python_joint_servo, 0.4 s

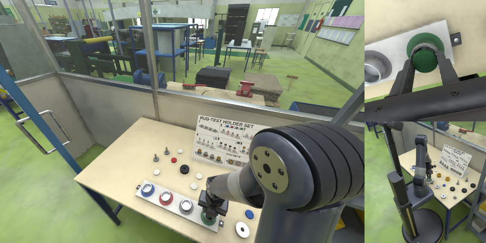R joints -35 28 124 1 28 35, 284 158 68, 0 0 -100, -1 -100 0, 38. Torso joints 534. Base. Camera 21 186 753, 74 29 -61, 37 -93 0
arm.servo_j([-0.606, 0.492, 2.170, 0.013, 0.481, 0.604])
arm.gripper.move(0.038)
torso.move(0.534)
base.move(0.000, 0.000, 0.000)

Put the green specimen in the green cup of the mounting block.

arm.servo_j([-0.607, 0.519, 2.174, 0.013, 0.449, 0.604])
arm.gripper.move(0.053)
